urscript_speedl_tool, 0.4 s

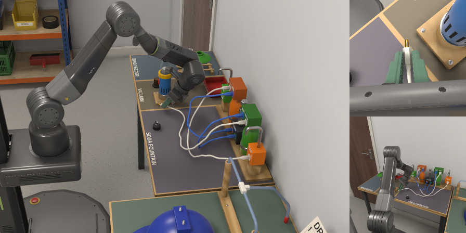R -1 1172 1662, -50 84 23, 43 1 90, 13. Base. Camera 1209, 2 60 80, 100 -3 0

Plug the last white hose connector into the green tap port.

speedl(in_tool([0.010, 0.037, -0.113, -0.52, -0.90, 0.84]), a=5)
rq_move(254)
set_base([0.000, 0.000, 0.000])
